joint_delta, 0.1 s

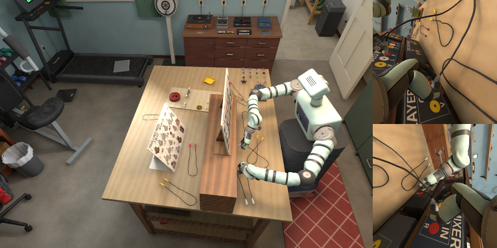R joints 98 20 -61 80 78 -74 14, 597 147 162, 47 -9 -88, 19 98 0, 1, tips 16 32 90, 15 52 91, 5 38 52. L joints 73 69 -63 77 144 -69 -79, 623 265 44, 35 -8 -93, 20 98 -1, 2, tips 15 -28 90, 16 -48 91, 5 -38 52. Torso joints 172. Base. Camera 941 991 1413, 1 -65 -76, -100 6 -6

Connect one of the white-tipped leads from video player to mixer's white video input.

R498501503495498509486499t501504498i501496498m500500501 L503492500489500496500498t500495498i501505497m500500500 B500500500
